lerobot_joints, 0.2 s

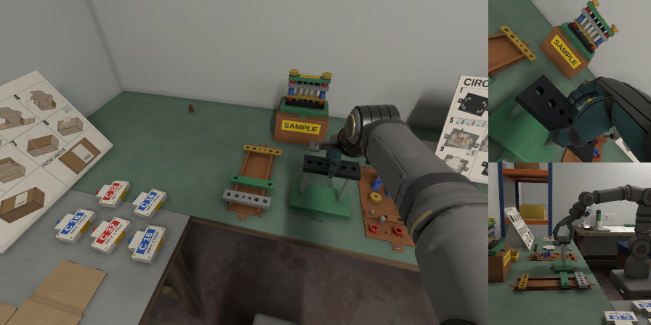R joints 10 -9 18 108 -3 44 10, 469 65 947, 0 0 -100, 100 0 0, 46, tips 13 9 105, 18 68 105, 3 68 105. Torso joints 368. Base. Camera 20 178 1345, 71 17 -69, 23 -97 0
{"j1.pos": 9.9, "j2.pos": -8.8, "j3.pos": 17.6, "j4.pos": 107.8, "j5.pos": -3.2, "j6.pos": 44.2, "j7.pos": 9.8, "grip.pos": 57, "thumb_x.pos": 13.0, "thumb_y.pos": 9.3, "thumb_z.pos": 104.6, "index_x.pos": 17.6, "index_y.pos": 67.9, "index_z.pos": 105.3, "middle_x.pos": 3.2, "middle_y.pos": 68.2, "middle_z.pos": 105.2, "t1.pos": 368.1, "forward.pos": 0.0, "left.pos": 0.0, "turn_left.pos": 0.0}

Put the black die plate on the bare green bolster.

{"j1.pos": 9.9, "j2.pos": -8.8, "j3.pos": 17.7, "j4.pos": 108.0, "j5.pos": -3.3, "j6.pos": 44.0, "j7.pos": 10.0, "grip.pos": 39, "thumb_x.pos": 14.9, "thumb_y.pos": 38.1, "thumb_z.pos": 97.9, "index_x.pos": 17.1, "index_y.pos": 48.1, "index_z.pos": 101.3, "middle_x.pos": 3.5, "middle_y.pos": 56.8, "middle_z.pos": 102.5, "t1.pos": 368.3, "forward.pos": -0.1, "left.pos": 0.0, "turn_left.pos": 0.0}
